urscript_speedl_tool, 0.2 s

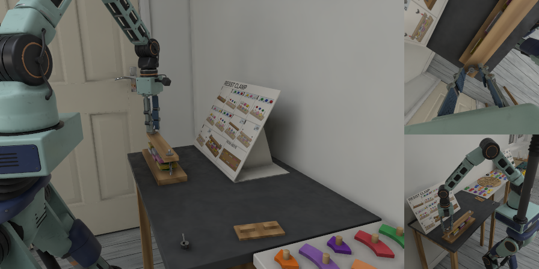R -194 270 1140, 0 100 0, -34 0 -94, 39. Base. Camera 386, -1 26 96, 100 3 0

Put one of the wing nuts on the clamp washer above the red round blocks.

speedl(in_tool([-0.002, 0.001, -0.004, 0.00, 0.00, 1.53]), a=5)
rq_move(198)
set_base([0.000, 0.000, 0.00])
